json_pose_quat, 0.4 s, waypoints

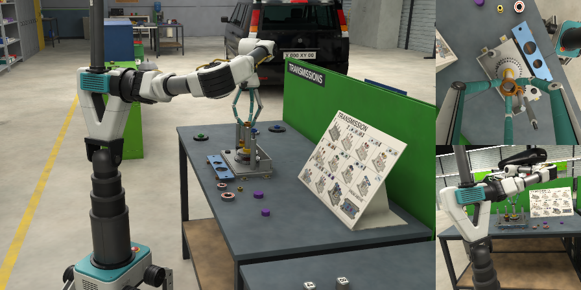R 276 -521 195, 0 0 -100, 34 94 0, 31, tips 0 -21 199, 19 11 199, -19 12 199. Base. Camera -1268 -1204 665, 84 44 -32, 47 -88 0
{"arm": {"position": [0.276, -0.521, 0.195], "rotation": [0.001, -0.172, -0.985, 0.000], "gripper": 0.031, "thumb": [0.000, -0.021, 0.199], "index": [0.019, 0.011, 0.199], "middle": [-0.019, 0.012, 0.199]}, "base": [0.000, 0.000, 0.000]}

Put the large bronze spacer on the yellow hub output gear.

{"arm": {"position": [0.276, -0.521, 0.135], "gripper": 0.017, "thumb": [0.000, -0.006, 0.194], "index": [-0.001, 0.000, 0.192], "middle": [0.002, -0.001, 0.191]}}
